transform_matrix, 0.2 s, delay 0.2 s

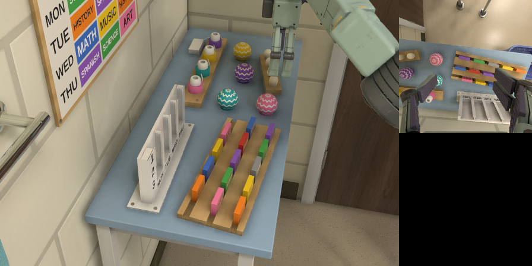R 582 56 235, 0 0 -100, -27 96 0, 102. Base. Camera 393 966 757, 30 -72 -62, -92 -39 1
matrix: -0.962 -0.274 -0.003 0.582 -0.274 0.962 0.001 0.056 0.003 0.002 -1.000 0.235; gripper: 0.102
base: 0.000 0.000 0.000

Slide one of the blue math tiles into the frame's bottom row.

matrix: -0.534 -0.846 0.001 0.610 -0.846 0.534 0.002 0.052 -0.002 0.001 -1.000 0.165; gripper: 0.049
